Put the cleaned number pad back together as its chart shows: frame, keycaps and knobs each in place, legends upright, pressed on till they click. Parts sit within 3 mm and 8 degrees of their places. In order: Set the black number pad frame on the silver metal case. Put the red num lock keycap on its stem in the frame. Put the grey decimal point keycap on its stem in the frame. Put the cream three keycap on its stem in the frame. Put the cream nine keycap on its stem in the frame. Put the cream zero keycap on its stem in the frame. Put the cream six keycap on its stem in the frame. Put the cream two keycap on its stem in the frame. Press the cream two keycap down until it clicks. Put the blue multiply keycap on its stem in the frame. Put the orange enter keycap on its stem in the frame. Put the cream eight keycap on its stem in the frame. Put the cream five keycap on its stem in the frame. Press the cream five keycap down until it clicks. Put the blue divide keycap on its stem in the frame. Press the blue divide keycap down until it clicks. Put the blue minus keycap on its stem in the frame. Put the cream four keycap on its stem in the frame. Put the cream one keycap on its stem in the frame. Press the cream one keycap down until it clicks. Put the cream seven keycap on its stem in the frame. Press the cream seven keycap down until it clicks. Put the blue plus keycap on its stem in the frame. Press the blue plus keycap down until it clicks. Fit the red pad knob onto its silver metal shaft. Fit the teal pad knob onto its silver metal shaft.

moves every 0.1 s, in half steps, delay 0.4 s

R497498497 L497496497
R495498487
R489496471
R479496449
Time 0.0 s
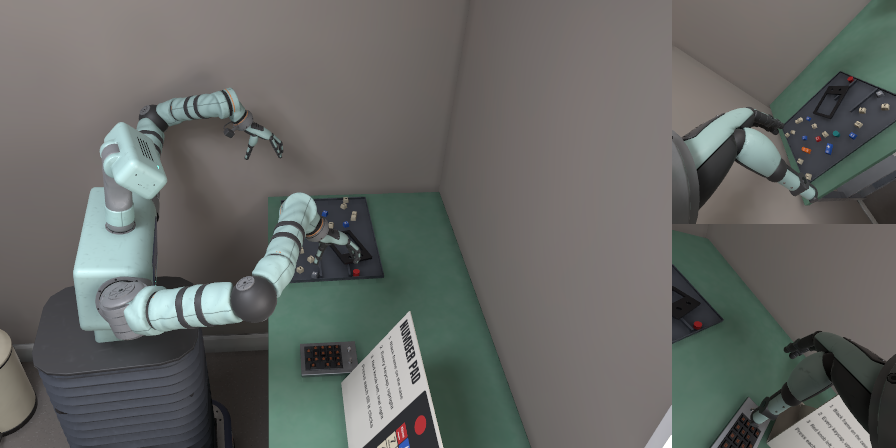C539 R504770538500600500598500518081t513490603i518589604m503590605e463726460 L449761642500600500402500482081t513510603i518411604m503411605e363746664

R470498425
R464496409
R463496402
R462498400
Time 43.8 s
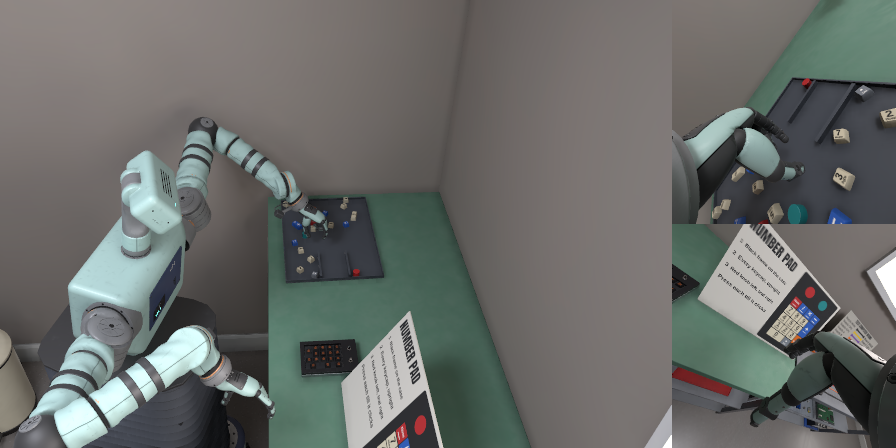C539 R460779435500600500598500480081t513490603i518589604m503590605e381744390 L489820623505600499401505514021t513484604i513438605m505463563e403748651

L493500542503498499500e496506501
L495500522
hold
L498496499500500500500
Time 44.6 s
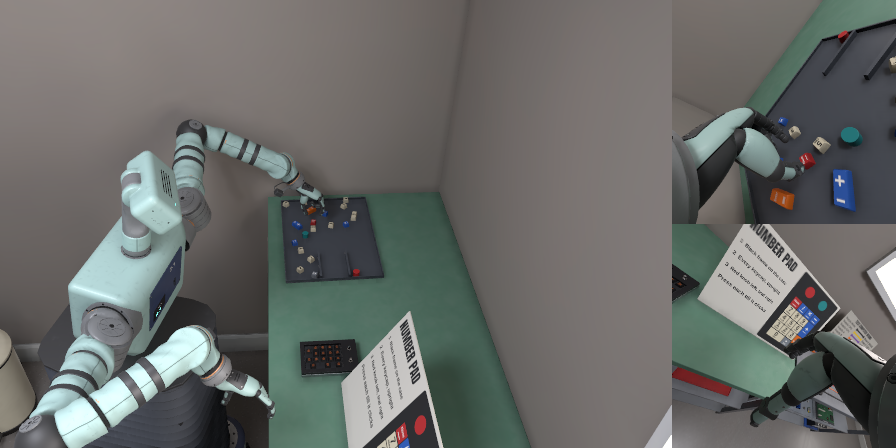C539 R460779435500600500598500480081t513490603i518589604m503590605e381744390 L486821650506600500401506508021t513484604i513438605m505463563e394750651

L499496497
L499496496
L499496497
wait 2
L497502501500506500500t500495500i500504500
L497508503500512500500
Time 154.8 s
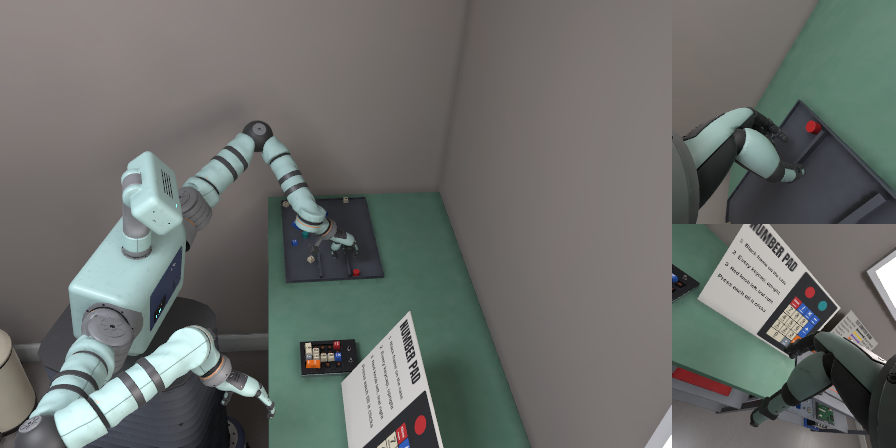C539 R460779435500600500598500480081t513490603i518589604m503590605e381744390 L513820600503598519401506488024t512486604i513436605m505464562e445741636

L501496620506498500500
L500496621508498500500
L500496621508498500500
L497498618508498500500
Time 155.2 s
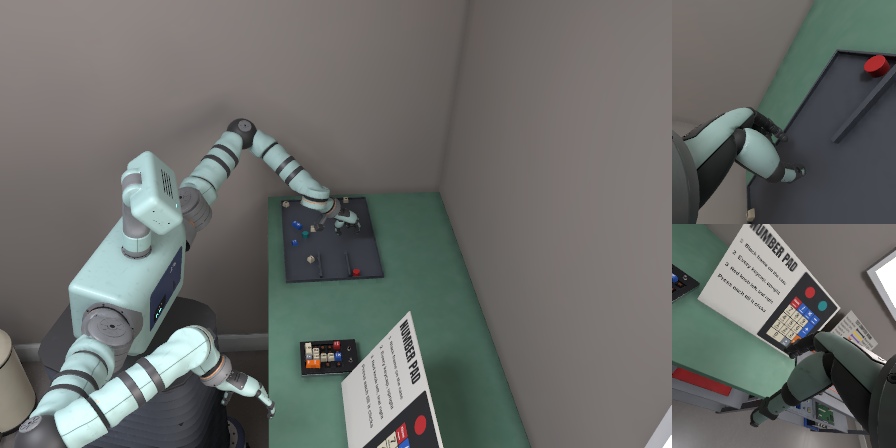C539 R460779435500600500598500480081t513490603i518589604m503590605e381744390 L515820628502597524401505488024t512486604i513436605m505464562e432744644

L496498616508498500500
L494498609506500500500
L494498594506500500500
L496498568
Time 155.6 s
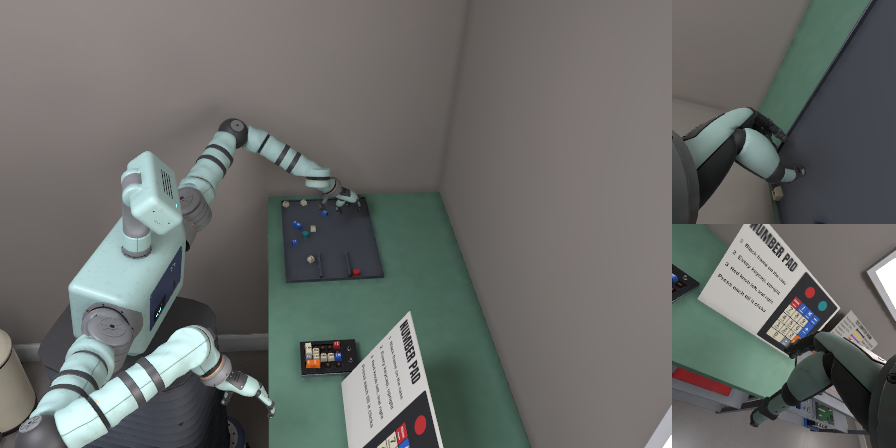C539 R460779435500600500598500480081t513490603i518589604m503590605e381744390 L515820655501596529401505487024t512486604i513436605m505464562e425746647

L497500543504498499500
L498498520
hold
hold
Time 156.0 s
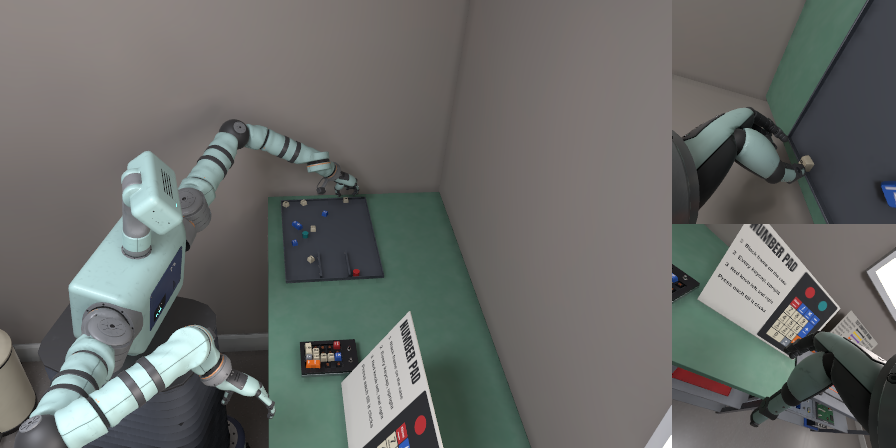C539 R460779435500600500598500480081t513490603i518589604m503590605e381744390 L514821678500594533401505487024t512486604i513436605m505464562e426747647

hold
hold
hold
L497496495
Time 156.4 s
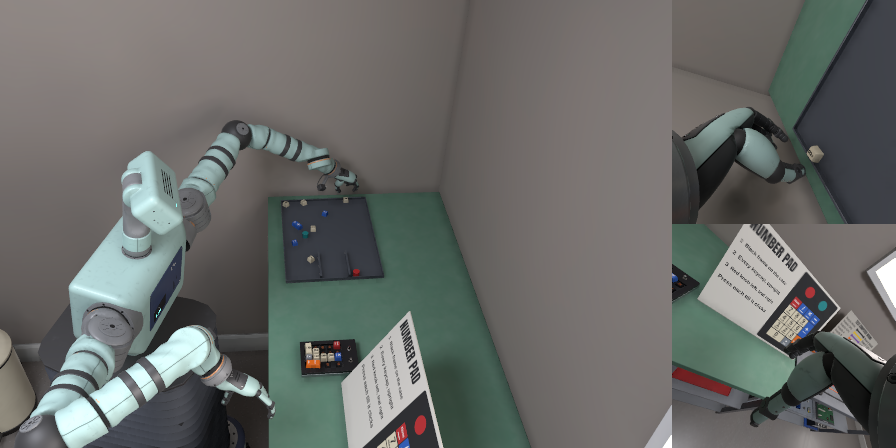C539 R460779435500600500598500480081t513490603i518589604m503590605e381744390 L514821683500594534401505487024t512486604i513436605m505464562e428747647

L495496494
L497496497
hold
hold
L498518499498500499500t500498500i500503500
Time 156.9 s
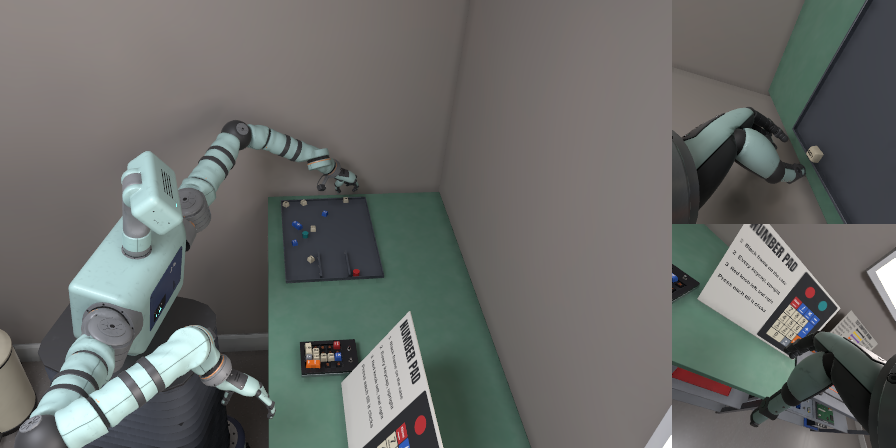C539 R460779435500600500598500480081t513490603i518589604m503590605e381744390 L514821682500594534401505486024t512486604i513436605m505464562e427747647

L497540501496500499500t500495500i500505500
L497538501i500506500
L498526499t500496500i500506500
L498512499t500496500i500506500
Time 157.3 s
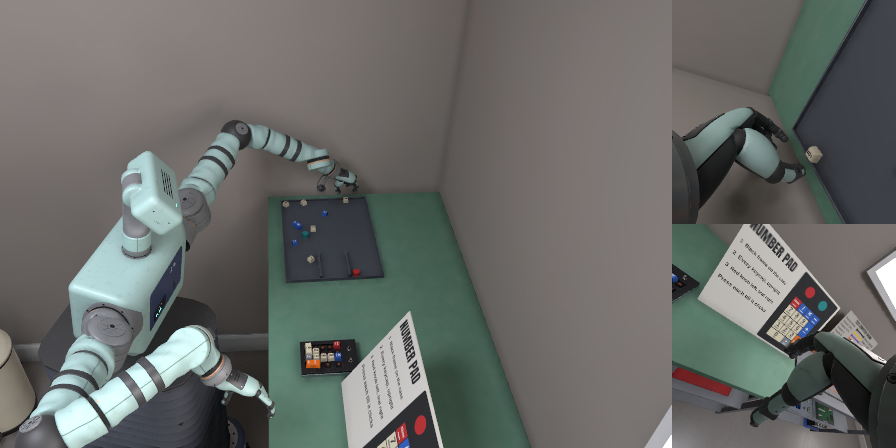C539 R460779435500600500598500480081t513490603i518589604m503590605e381744390 L514822682500594534401505486024t512486604i513436605m505464562e427747647

L496502499t500496500i500506500
L496498499t500496500i500506500
Lt500496500i500506500
Lt500496500i501506500
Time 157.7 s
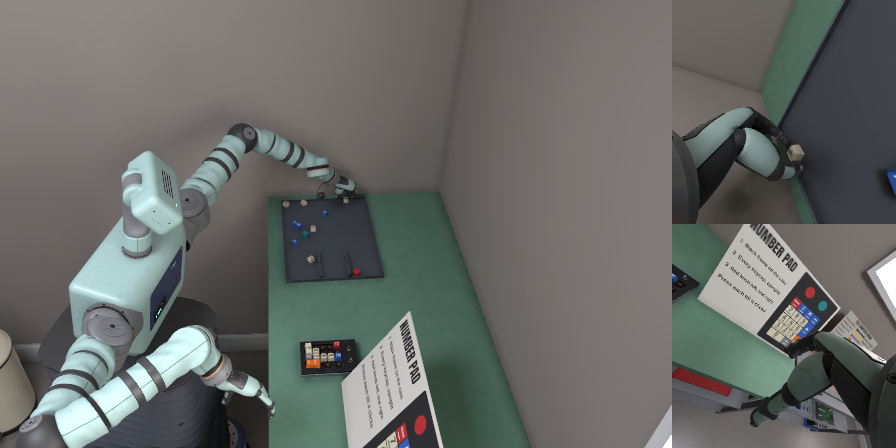C539 R460779435500600500598500480081t513490603i518589604m503590605e381744390 L514830682501594533401505486016t512482604i513442606m505464562e432749646

Lt500496500i501506500
Lt500499500i500502499
Lt501496499i501506498
Lt501492497i501509496m500500497
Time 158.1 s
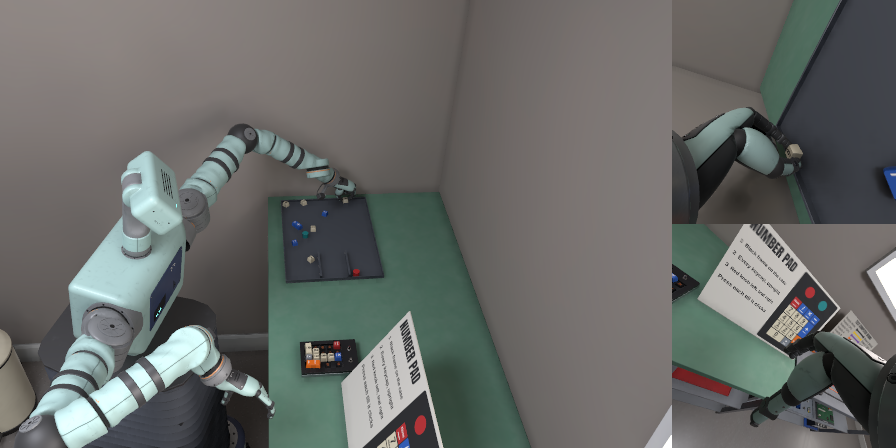C539 R460779435500600500598500480081t513490603i518589604m503590605e381744390 L514830682501594533401506486008t512477604i513449606m505464562e432749646

hold
Lt501491498
Li501508498m500500497
hold
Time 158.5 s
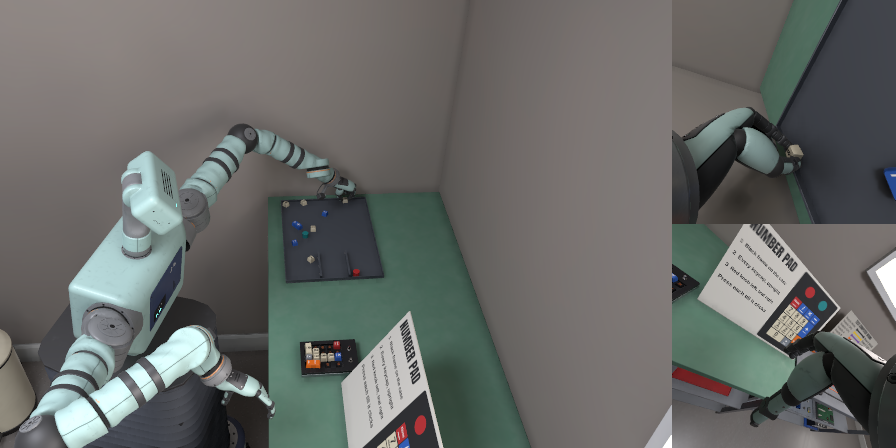C539 R460779435500600500598500480081t513490603i518589604m503590605e381744390 L514830682501594533401506486007t513477605i513451606m505464562e432749646

L498488499m500500497
L498482499
L498476499m500500497
L497472495
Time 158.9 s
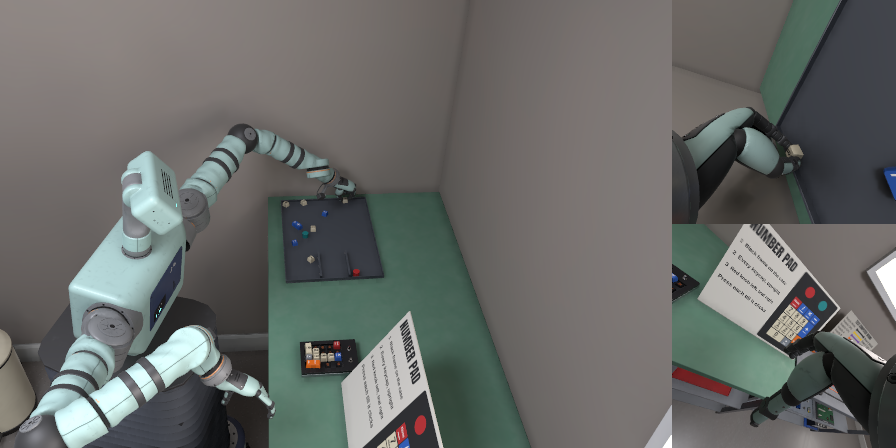C539 R460779435500600500598500480081t513490603i518589604m503590605e381744390 L514830682501594533401505486006t513476604i513452605m506464558e432749646

L496478478
L495488456
L494494425m500499499
L492496397
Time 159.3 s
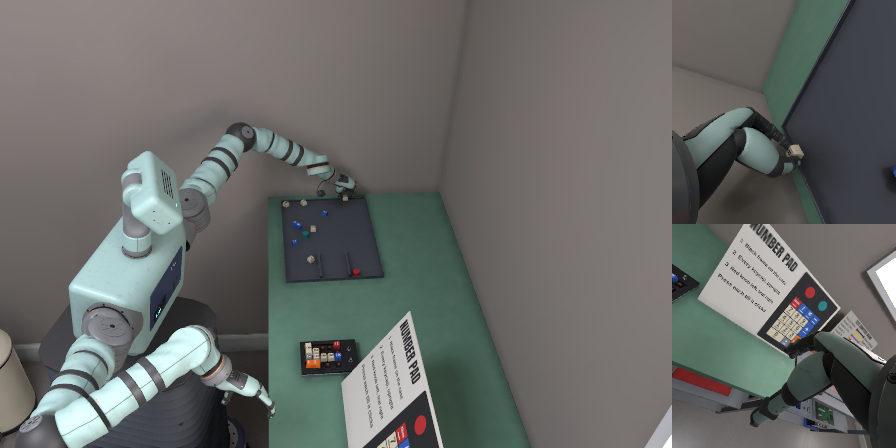C539 R460779435500600500598500480081t513490603i518589604m503590605e381744390 L514827682501594533401505486006t513476604i513452606m506464555e431749646

L492496383
L490496376500502500500
L491496374
L491496374497502501500
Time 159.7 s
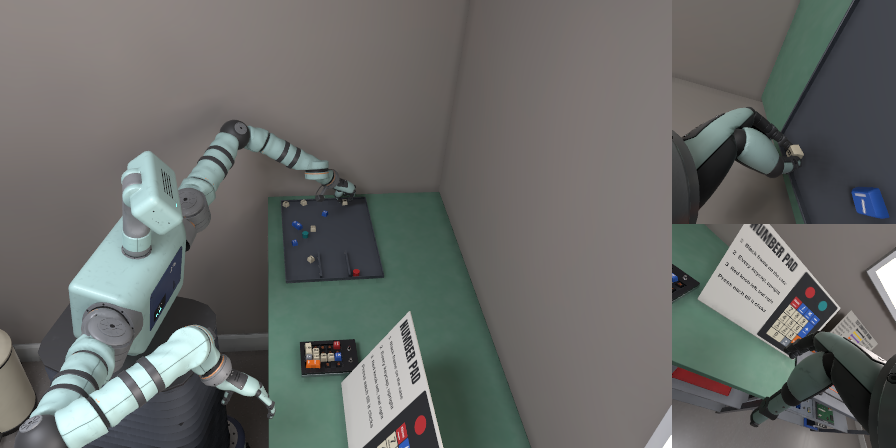C539 R460779435500600500598500480081t513490603i518589604m503590605e381744390 L513825670501594533401506486006t513476604i513452606m506463554e426747647

L490498376497502501500
L490498376
L490498376499502502500e564494469
L490498376e573492460
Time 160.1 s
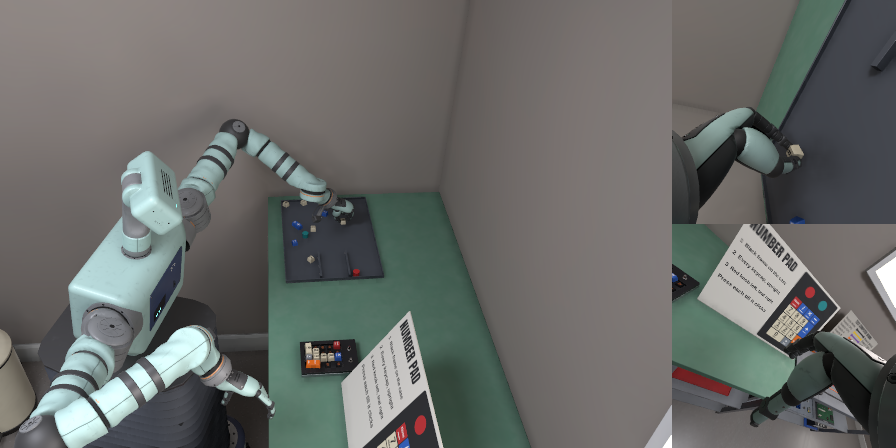C539 R460779435500600500598500480081t513490603i518589604m503590605e381744390 L511824642502594533401506487006t513476604i513452606m506463553e426746647

L490496376e578494451
L490498376500502500500
L490496376
L490496376
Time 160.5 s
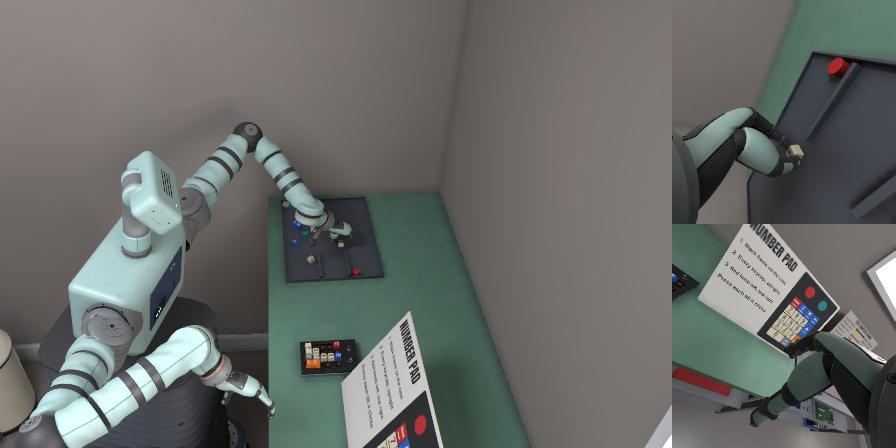C539 R460779435500600500598500480081t513490603i518589604m503590605e381744390 L510824614502594533401506488006t513476604i513452606m506463553e437746643

L490498376499502502500
L492496378
L492490378498502499500
L490484378
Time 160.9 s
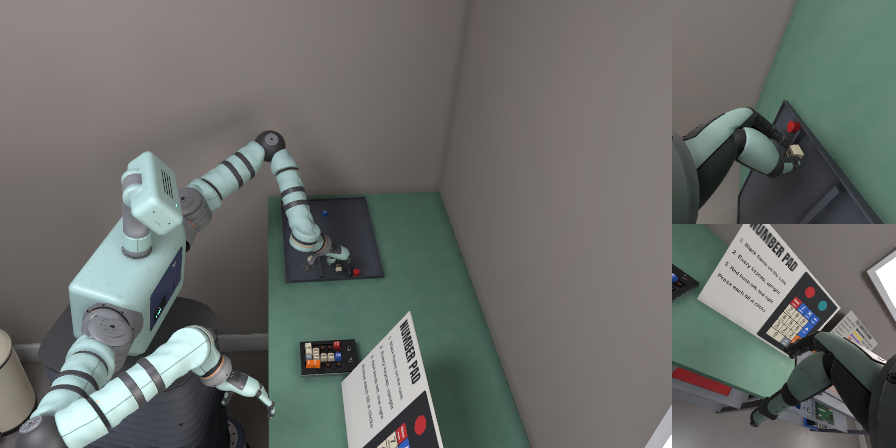C539 R460779435500600500598500480081t513490603i518589604m503590605e381744390 L508824587502594533401506489006t513476604i513452606m506463553e454745630

L490482378500502500500e538484384
L490484378e527484379
L492488378e518498382
L490494382498502499500
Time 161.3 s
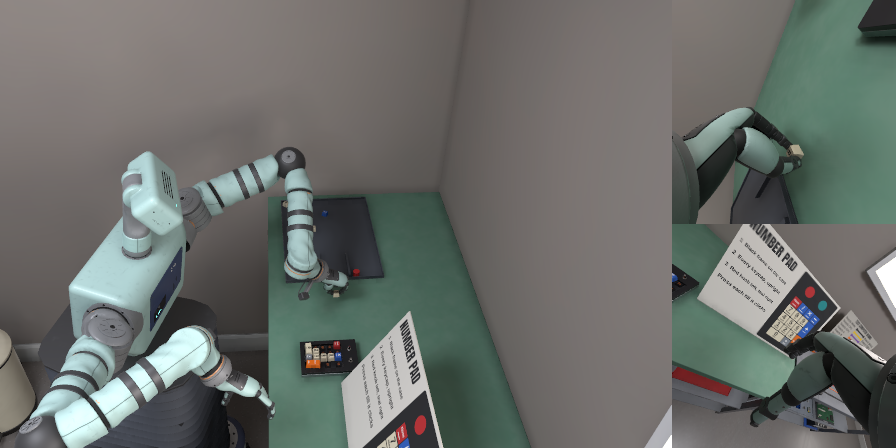C539 R460779434500600500598500480081t513490603i518589604m503590605e381744390 L506823559502594533401506490006t513476604i513452606m506463553e470745609

L491500393
L493502406498502499500
L495502434
L498500460
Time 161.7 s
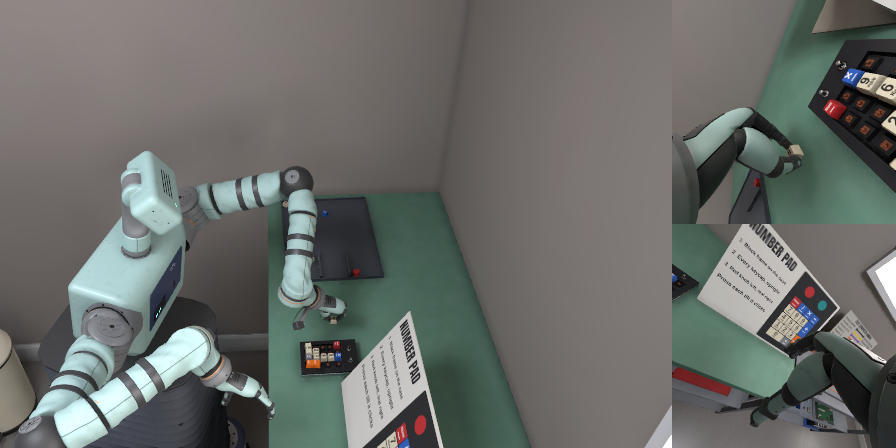C539 R460779434500600500598500480081t513490603i518589604m503590605e381743390 L505821531502594534401506491006t513476604i513452606m506463553e476742582

L499498483
L498498499498502499500
hold
hold
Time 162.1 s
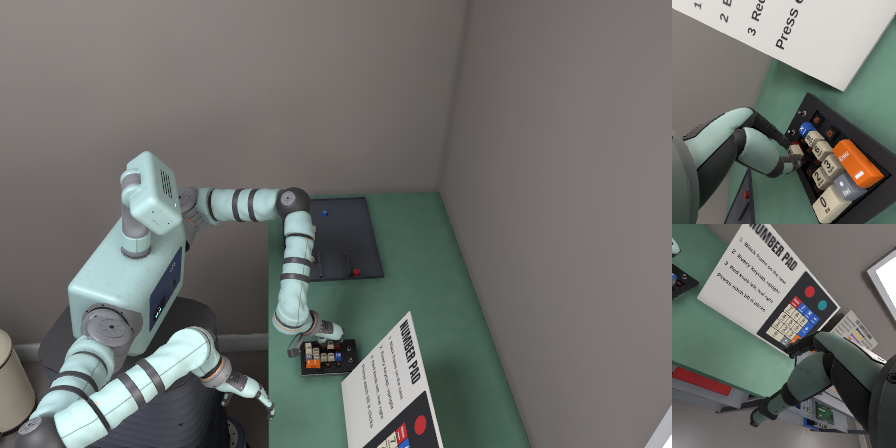C539 R460779434500600500598500480081t513490603i518589604m503590605e381743390 L503822512502594534400505492006t513476604i513452606m506463553e476745563

hold
hold
hold
L498496506
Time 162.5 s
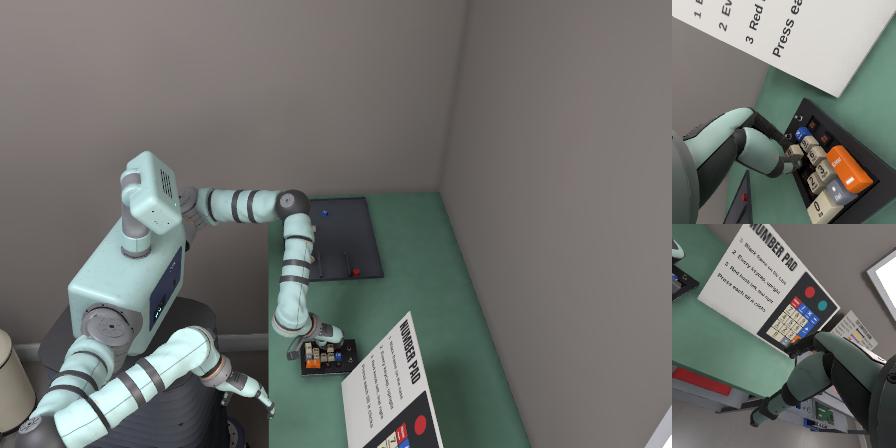C539 R460779434500600500598500480081t513490603i518589604m503590605e381743390 L503822511503594533400506492006t513476604i513452606m506463553e475746561

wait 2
L499498502
hold
L499502502t502484495i503516494
L499508504t504472489i506526486m500500501
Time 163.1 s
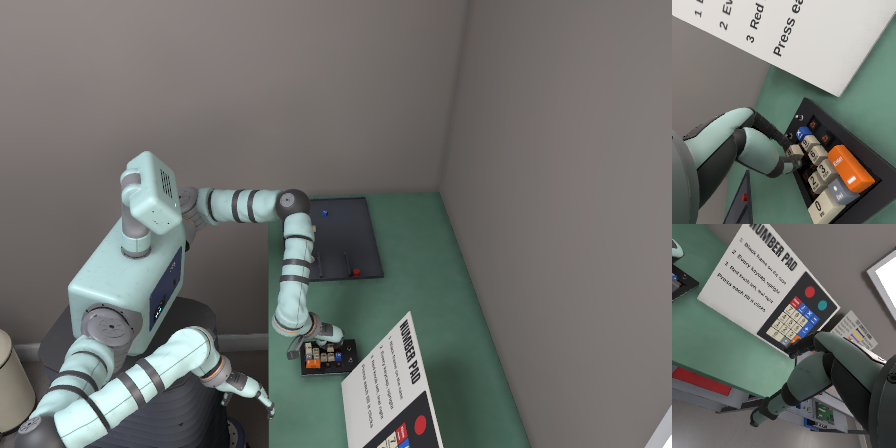C539 R460779434500600500598500480081t513490603i518589604m503590605e381743390 L503822511503594533400506492006t513476604i513452606m506463553e475746561

L499512504500498500500t505465482i507533478
L499512502t505465482m500500499
L499510502t505464481i507533479
L499510502
L499514504
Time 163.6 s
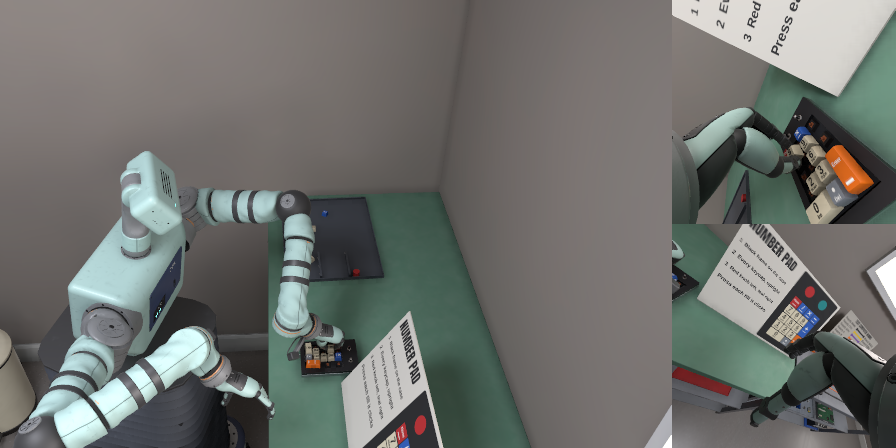C539 R460779434500600500598500480081t513490603i518589604m503590605e381743390 L504823511503594533400506492005t513475604i514453606m506463554e476747561

L501518504e500508492
L501520504e499506489
Lt507466482i508535477
hold
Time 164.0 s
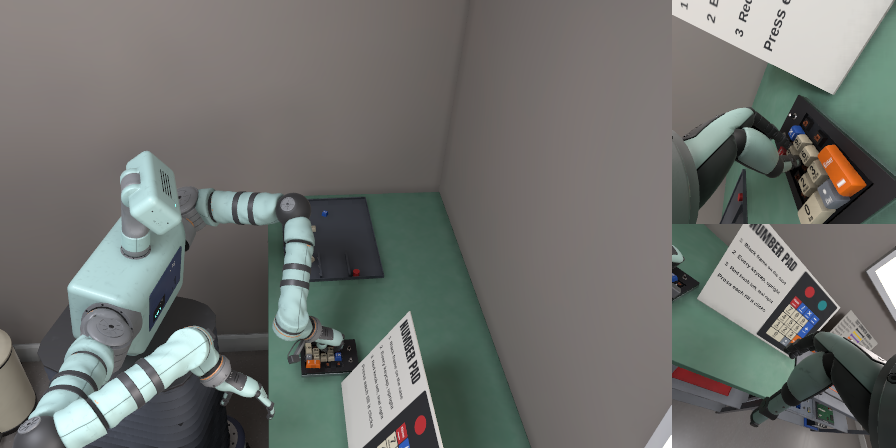C539 R460779434500600500598500480081t513490603i518589604m503590605e381743390 L504825511503594533401506492004t511474604i514453605m506463553e476748560

hold
hold
L500512506t504479493i504521490
L500506506t500498500i500502500
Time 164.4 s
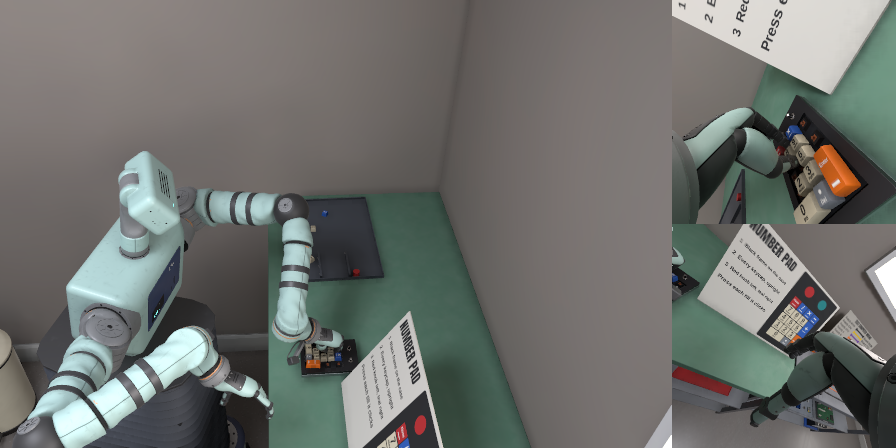C539 R460779434500600500598500480081t513490603i518589604m503590605e381744390 L503826511503594533401506491004t509474604i513452606m506463553e475748559

L500502506t500501500i500499500
L500496506t500501500i500498500
L500482506t500501499i500498499
L497472510t500501500i500497500
L497472522498494499500t501506500i499491500m500501502
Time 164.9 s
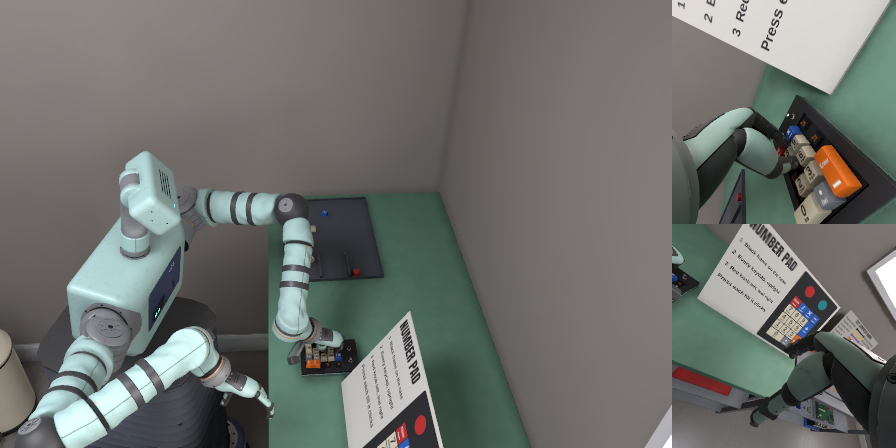C539 R460779434500600500598500480081t513490603i518589604m503590605e381744390 L504826511502594533401506491006t509476604i513452606m506463553e475748559

L497478543498486499500t502509500i499487500m500501506
L497484570496476499500t503506501m500500505
L496488595494468500500m500500503
L495492611492464500500m500500505
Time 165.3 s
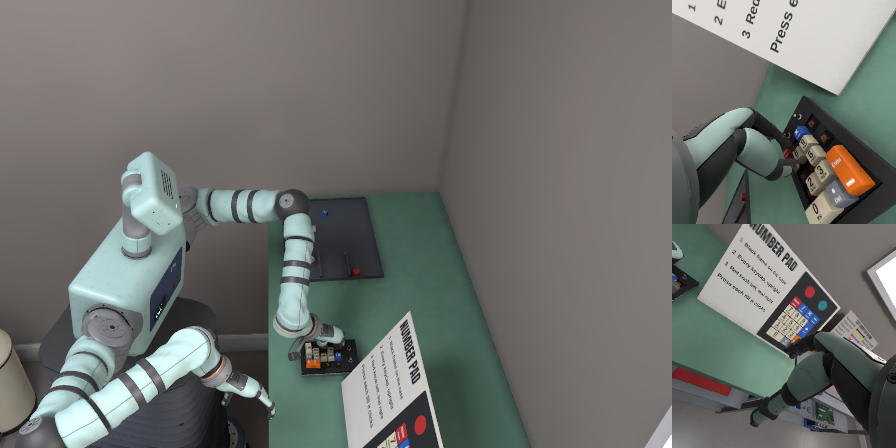C539 R460779434500600500598500480081t513490603i518589604m503590605e381744390 L504823512502595533401506491009t509478604i513449606m506463553e475745560

L495496618492462498500e499498592
L493498619493460496500e494502594
L490498620495460496500
L489498618495460496500
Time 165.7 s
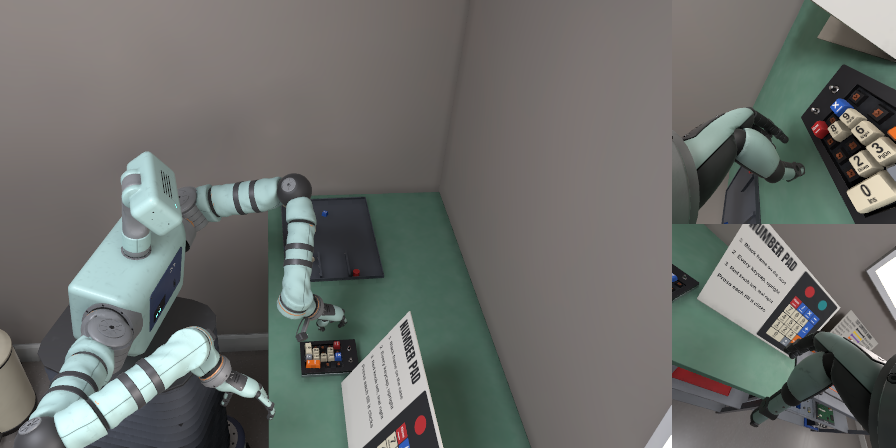C539 R460779434500600500598500480081t513490603i518589604m503590605e381743390 L503820529497596528404505471022t512485605i512437605m506463558e476741572

L487498617495460496500
L486498619495460496500
L484498619495460494500
L482498618498460493500
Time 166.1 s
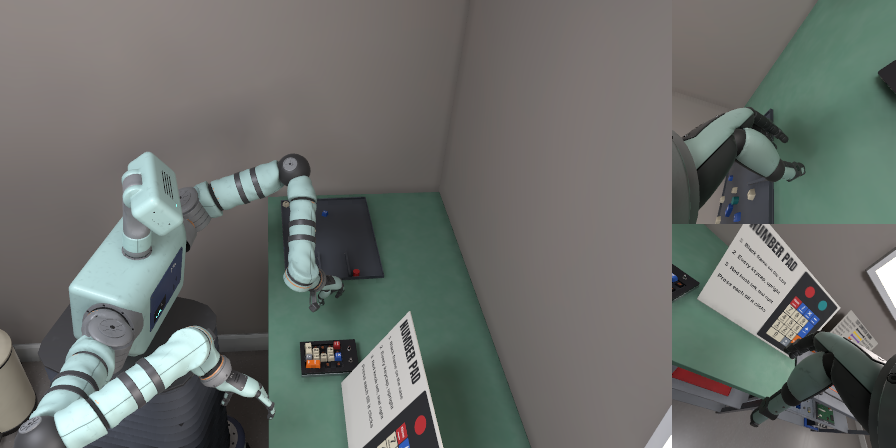C539 R460779434500600500598500480081t513490603i518589604m503590605e381744390 L501820555493598521417505444022t512485605i512437605m506464562e474740593

L483498616498460493500
L481498617496460492500
L479498617498462493500
L477498616498462493500
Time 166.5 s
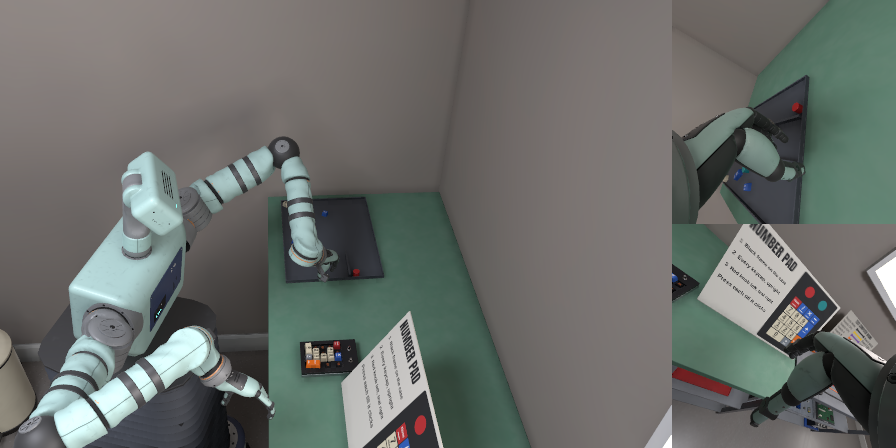C539 R460779435500600500598500480081t513490603i518589604m503590605e381744390 L498820580491599513438505422022t512485605i512437605m506464562e465739613

L477498616498460493500
L475498614500460494500
L475498609500462492500
L477500602502466492500
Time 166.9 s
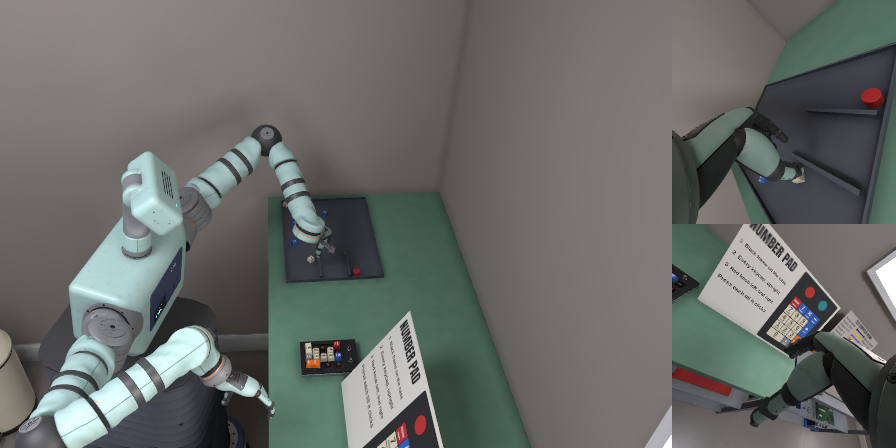C539 R460779435500600500598500480081t513490603i518589604m503590605e381744390 L494820606494599508464505407022t512485605i512437605m506464562e452740631

L479502590502470494500
L482500564502478494500
L488500540503486497500
L494498519503492499500
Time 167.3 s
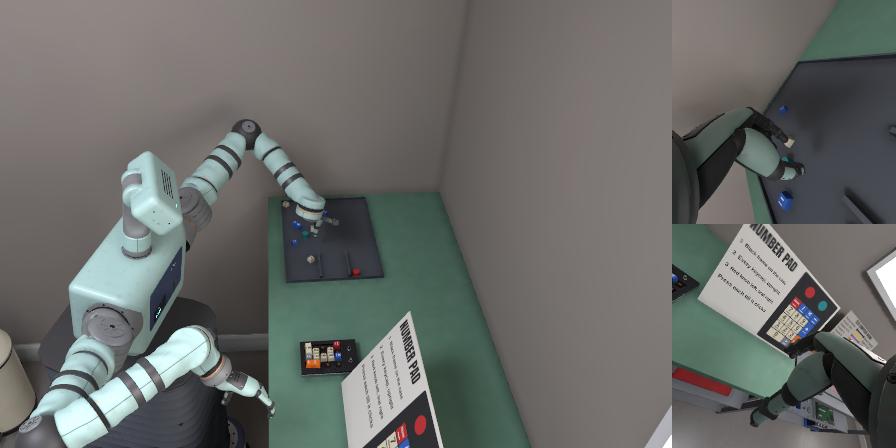C539 R460779435500600500598500480081t513490603i518589604m503590605e381744390 L489820630497600505493504400022t512485605i512437605m506464562e436743642

hold
hold
L498498499
hold
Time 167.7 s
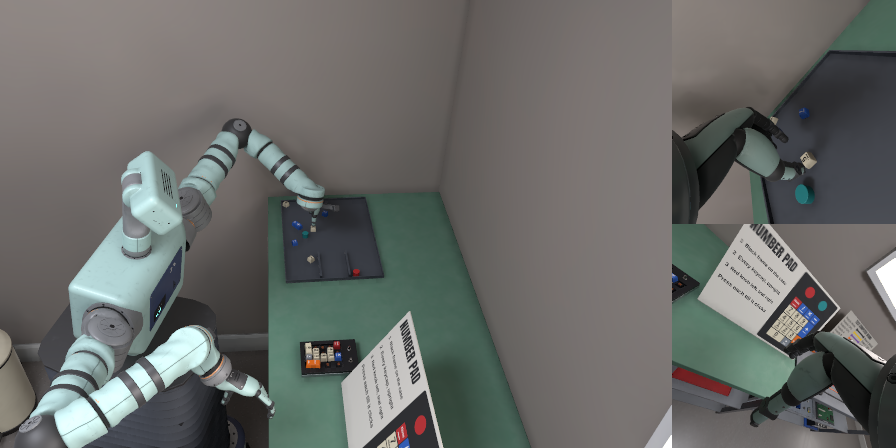C539 R460779435500600500598500480081t513490603i518589604m503590605e381744390 L486821643499600505508505400022t512485605i512437605m506464562e428745646

L496508499t500493500i500506500
L497528497
L497538497t500493500i500506500
L499532497t500494500i500506500
L499520497t500495500i500506500
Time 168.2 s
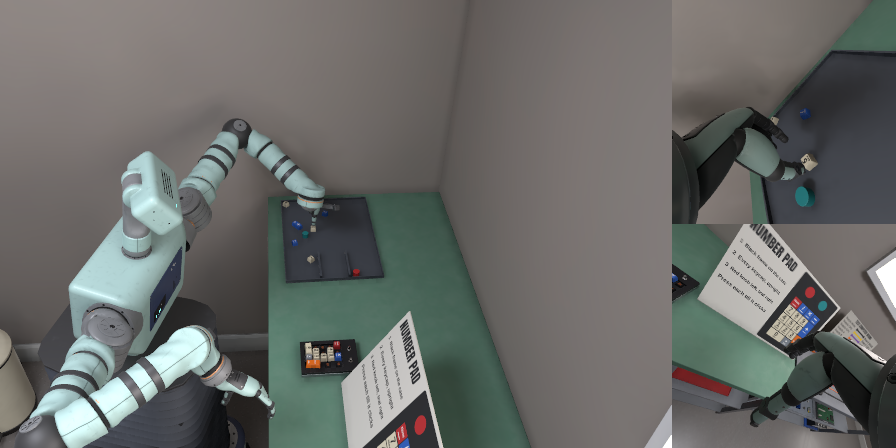C539 R460779435500600500598500480081t513490603i518589604m503590605e381744390 L486821643500600506509506401022t512485605i512437605m506464562e428745646

L498508499t500495500i501506500
Lt500494500i501506500
L498498499t500498500
L498498499t501495498i501505498
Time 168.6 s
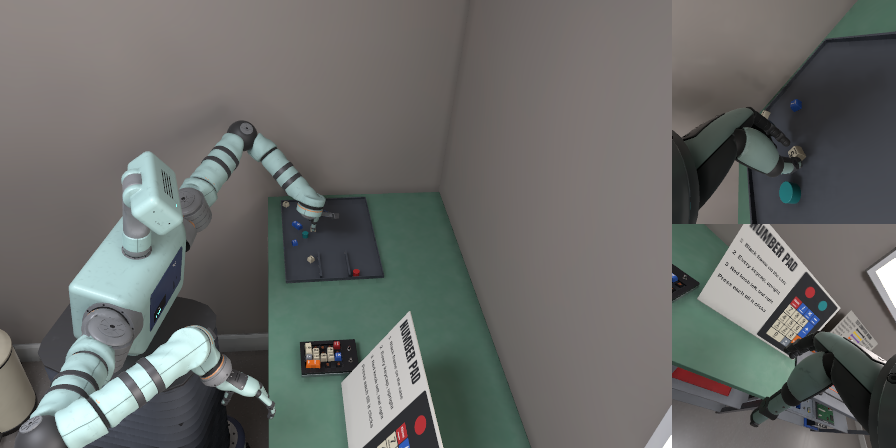C539 R460779435500600500598500480081t513490603i518589604m503590605e381744390 L486829643499600506509506401010t513476605i512445606m506464562e432746645

Lt501491497i501509497m500500498
Lm500500497
Lt500490497i501509497
Lm500500497
Lt501491497m500500497
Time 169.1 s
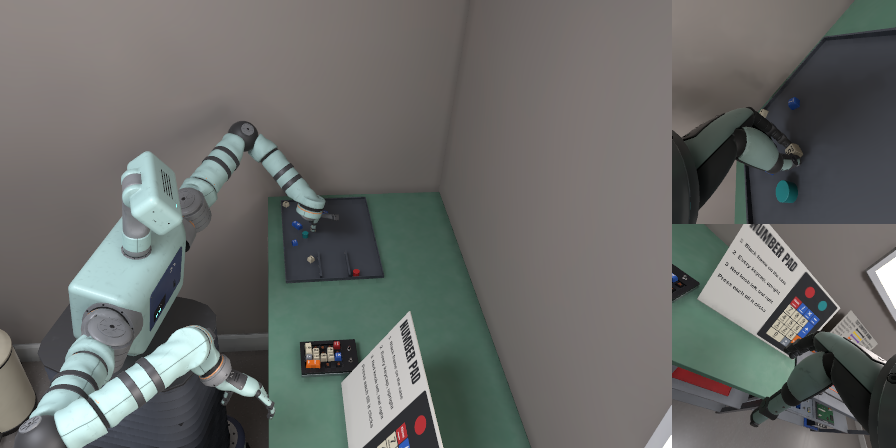C539 R460779435500600500598500480081t513490603i518589604m503590605e381744390 L486830643500600506509506401005t513473605i513449606m506464562e433746645

hold
Lm500500497
hold
L497498497
Lm500500498
hold
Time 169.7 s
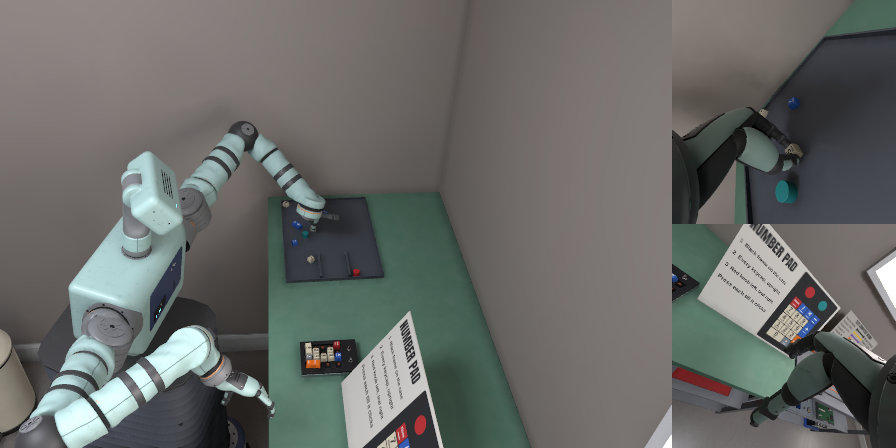C539 R460779435500600500598500480081t513490603i518589604m503590605e381744390 L486830643500600506509506401004t513473604i513449605m506463557e433746645

hold
L498490499t501491498m500499499
L498480499
L498474499
L499474497500498500500
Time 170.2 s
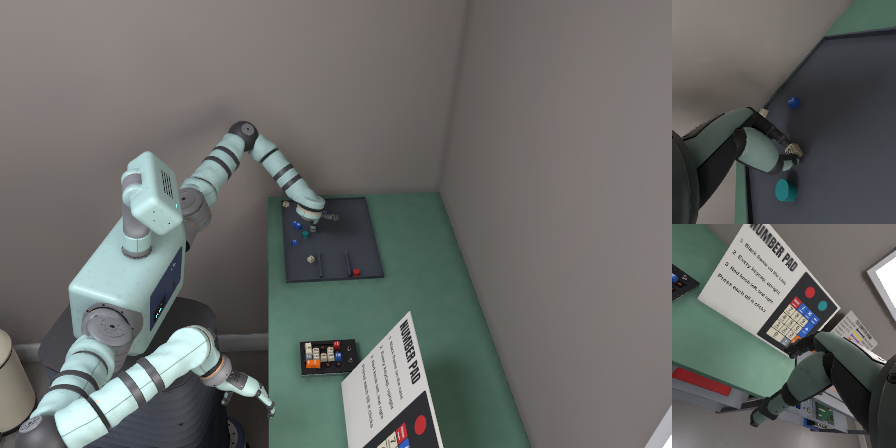C539 R460779435500600500598500480081t513490603i518589604m503590605e381744390 L486830642500600506509506401004t513473604i513449605m506463554e433746645

L500482485502490501500
L505490470502478501500
L510494449504464501500
L514496429506452502500e584494451
